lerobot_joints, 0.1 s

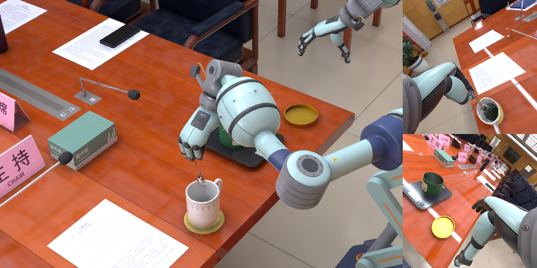R joints 101 40 -89 129 -115 81 -104, 465 -73 966, -1 0 -100, 97 26 -1, 96, tips 15 -21 117, 21 115 119, 4 116 120, -13 115 117. L joints 106 78 -89 106 66 -112 113, 467 524 1005, 12 -11 -99, 4 -99 12, 0, tips 16 -41 123, 17 -53 125, 7 -45 63, -10 -44 56. Torso joints 313. Camera -331 1417 2041, 51 -59 -63, -78 -62 -5
{"right_j1.pos": 100.5, "right_j2.pos": 40.2, "right_j3.pos": -89.0, "right_j4.pos": 128.9, "right_j5.pos": -114.9, "right_j6.pos": 81.4, "right_j7.pos": -103.7, "right_grip.pos": 100, "right_thumb_x.pos": 15.3, "right_thumb_y.pos": -21.4, "right_thumb_z.pos": 117.4, "right_index_x.pos": 21.2, "right_index_y.pos": 115.1, "right_index_z.pos": 118.6, "right_middle_x.pos": 3.6, "right_middle_y.pos": 115.6, "right_middle_z.pos": 119.7, "right_ring_x.pos": -13.0, "right_ring_y.pos": 115.4, "right_ring_z.pos": 116.6, "left_j1.pos": 105.6, "left_j2.pos": 78.4, "left_j3.pos": -89.2, "left_j4.pos": 106.1, "left_j5.pos": 65.9, "left_j6.pos": -112.3, "left_j7.pos": 113.4, "left_grip.pos": 0, "left_thumb_x.pos": 16.3, "left_thumb_y.pos": -41.0, "left_thumb_z.pos": 123.2, "left_index_x.pos": 17.4, "left_index_y.pos": -52.6, "left_index_z.pos": 124.8, "left_middle_x.pos": 6.5, "left_middle_y.pos": -45.4, "left_middle_z.pos": 63.0, "left_ring_x.pos": -10.2, "left_ring_y.pos": -43.5, "left_ring_z.pos": 55.7, "t1.pos": 313.3}

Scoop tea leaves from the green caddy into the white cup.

{"right_j1.pos": 100.4, "right_j2.pos": 40.3, "right_j3.pos": -89.1, "right_j4.pos": 128.8, "right_j5.pos": -114.9, "right_j6.pos": 81.3, "right_j7.pos": -103.8, "right_grip.pos": 100, "right_thumb_x.pos": 15.0, "right_thumb_y.pos": -22.2, "right_thumb_z.pos": 117.5, "right_index_x.pos": 21.1, "right_index_y.pos": 115.5, "right_index_z.pos": 118.8, "right_middle_x.pos": 3.7, "right_middle_y.pos": 115.6, "right_middle_z.pos": 119.7, "right_ring_x.pos": -12.9, "right_ring_y.pos": 114.6, "right_ring_z.pos": 117.2, "left_j1.pos": 105.7, "left_j2.pos": 76.3, "left_j3.pos": -86.8, "left_j4.pos": 98.3, "left_j5.pos": 73.4, "left_j6.pos": -111.3, "left_j7.pos": 110.3, "left_grip.pos": 0, "left_thumb_x.pos": 19.8, "left_thumb_y.pos": -58.9, "left_thumb_z.pos": 115.3, "left_index_x.pos": 19.7, "left_index_y.pos": -34.5, "left_index_z.pos": 116.5, "left_middle_x.pos": 6.5, "left_middle_y.pos": -45.4, "left_middle_z.pos": 62.9, "left_ring_x.pos": -10.2, "left_ring_y.pos": -43.6, "left_ring_z.pos": 55.8, "t1.pos": 313.3}
